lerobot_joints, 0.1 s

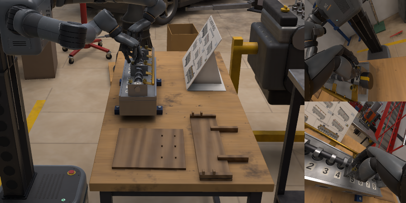R joints 76 57 -83 131 41 -90 107, 519 -57 187, 6 -2 -100, 97 -22 7, 15, tips 16 31 123, 25 63 125, 6 63 124, -14 43 58. L joints 71 53 -60 85 126 -102 -98, 521 148 189, -6 -4 -100, 85 53 -7, 13, tips 17 -33 123, 25 -63 124, 6 -62 124, -14 -43 56. Torso joints 676. Base. Camera 618 -1826 865, 0 89 -45, 100 1 0
{"right_j1.pos": 75.7, "right_j2.pos": 56.8, "right_j3.pos": -82.6, "right_j4.pos": 131.0, "right_j5.pos": 40.9, "right_j6.pos": -89.7, "right_j7.pos": 106.8, "right_grip.pos": 16, "right_thumb_x.pos": 15.9, "right_thumb_y.pos": 30.9, "right_thumb_z.pos": 123.0, "right_index_x.pos": 24.9, "right_index_y.pos": 62.9, "right_index_z.pos": 124.9, "right_middle_x.pos": 5.6, "right_middle_y.pos": 62.8, "right_middle_z.pos": 124.2, "right_ring_x.pos": -13.5, "right_ring_y.pos": 42.5, "right_ring_z.pos": 57.6, "left_j1.pos": 70.5, "left_j2.pos": 53.1, "left_j3.pos": -59.5, "left_j4.pos": 84.6, "left_j5.pos": 125.6, "left_j6.pos": -102.4, "left_j7.pos": -97.7, "left_grip.pos": 13, "left_thumb_x.pos": 16.9, "left_thumb_y.pos": -33.1, "left_thumb_z.pos": 122.5, "left_index_x.pos": 25.0, "left_index_y.pos": -62.7, "left_index_z.pos": 123.8, "left_middle_x.pos": 5.6, "left_middle_y.pos": -61.8, "left_middle_z.pos": 123.9, "left_ring_x.pos": -13.6, "left_ring_y.pos": -42.8, "left_ring_z.pos": 56.1, "t1.pos": 676.3, "forward.pos": 0.0, "left.pos": 0.0, "turn_left.pos": 0.0}

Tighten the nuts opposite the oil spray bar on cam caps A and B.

{"right_j1.pos": 74.7, "right_j2.pos": 67.3, "right_j3.pos": -83.1, "right_j4.pos": 134.5, "right_j5.pos": 39.4, "right_j6.pos": -67.9, "right_j7.pos": 85.9, "right_grip.pos": 21, "right_thumb_x.pos": 16.3, "right_thumb_y.pos": 29.1, "right_thumb_z.pos": 123.1, "right_index_x.pos": 25.6, "right_index_y.pos": 66.6, "right_index_z.pos": 124.6, "right_middle_x.pos": 5.6, "right_middle_y.pos": 65.5, "right_middle_z.pos": 123.9, "right_ring_x.pos": -13.5, "right_ring_y.pos": 41.5, "right_ring_z.pos": 62.7, "left_j1.pos": 67.7, "left_j2.pos": 62.5, "left_j3.pos": -58.9, "left_j4.pos": 93.4, "left_j5.pos": 128.4, "left_j6.pos": -86.6, "left_j7.pos": -80.4, "left_grip.pos": 15, "left_thumb_x.pos": 16.9, "left_thumb_y.pos": -31.5, "left_thumb_z.pos": 122.1, "left_index_x.pos": 24.7, "left_index_y.pos": -62.3, "left_index_z.pos": 123.8, "left_middle_x.pos": 5.6, "left_middle_y.pos": -63.1, "left_middle_z.pos": 124.0, "left_ring_x.pos": -13.4, "left_ring_y.pos": -42.1, "left_ring_z.pos": 56.7, "t1.pos": 671.5, "forward.pos": 0.1, "left.pos": 0.0, "turn_left.pos": 0.0}
